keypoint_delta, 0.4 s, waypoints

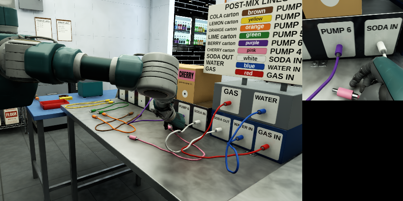R 103 356 978, -21 77 60, 95 1 32, 15, tips 15 26 125, 15 70 126, 6 44 74, -10 41 66, -22 39 59. Base. Camera 1195, 1 23 97, 100 -3 0

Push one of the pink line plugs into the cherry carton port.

R499508500505500502497500499t500501500i499499500m500500499r500500500l500500500 B500500500
